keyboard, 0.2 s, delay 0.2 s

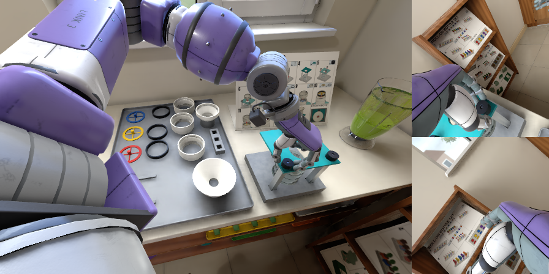R 331 406 -213, 61 0 79, 79 0 -61, 96, tips 15 -12 123, 21 106 124, 4 106 125, -13 107 122. L 204 334 235, -1 100 1, -93 -1 36, 29, tips 16 -25 125, 23 -69 126, 6 -69 125, -10 -40 66. Base. Head 50 46. Camera 499, 0 72 69, 100 0 0

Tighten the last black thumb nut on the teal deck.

L> r1 s1 q17
